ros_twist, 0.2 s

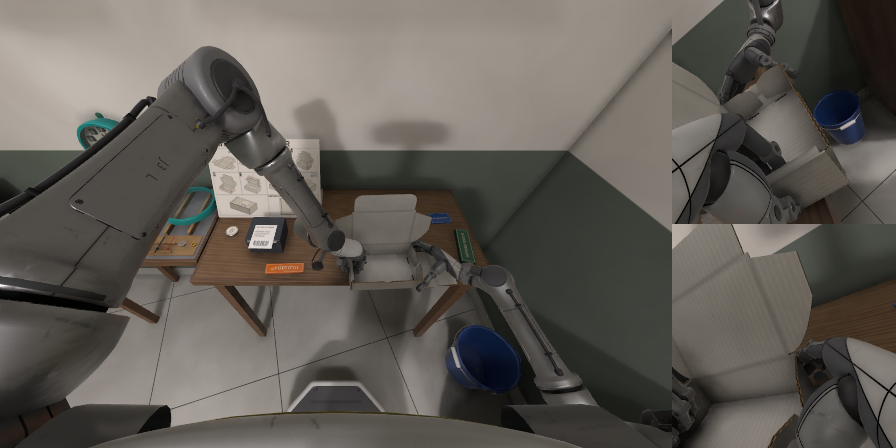R 514 -246 835, -3 88 -47, 100 3 0, 104, tips 7 -28 125, 25 131 123, 6 131 124, -12 131 120. L 501 -48 830, 1 0 -100, -13 99 0, 3, tips 17 -41 133, 26 -59 134, 6 -62 133, -12 -63 131. Base. Head 0 49. Camera 129 -1 1479, 66 0 -75, 0 -100 0

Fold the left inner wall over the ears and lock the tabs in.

right_twist: {linear: {x: 0.003, y: 0.000, z: -0.002}, angular: {x: 0.00, y: 0.00, z: 0.00}}
right_gripper: {position: 0.104}
right_thumb: {thumb_x: 0.001, thumb_y: -0.006, thumb_z: -0.002}
right_index: {index_x: 0.000, index_y: 0.000, index_z: 0.000}
right_middle: {middle_x: 0.000, middle_y: 0.000, middle_z: 0.000}
right_ring: {ring_x: 0.000, ring_y: 0.000, ring_z: 0.000}
left_twist: {linear: {x: 0.007, y: -0.001, z: 0.026}, angular: {x: 0.00, y: -0.02, z: -0.01}}
left_gripper: {position: 0.000}
left_thumb: {thumb_x: 0.000, thumb_y: 0.000, thumb_z: 0.000}
left_index: {index_x: 0.000, index_y: 0.000, index_z: 0.000}
left_middle: {middle_x: 0.000, middle_y: 0.000, middle_z: 0.000}
left_ring: {ring_x: 0.000, ring_y: 0.000, ring_z: 0.000}
cmd_vel: {linear: {x: 0.000, y: 0.000}, angular: {z: 0.00}}
head: {pan: 0.00, tilt: 0.00}
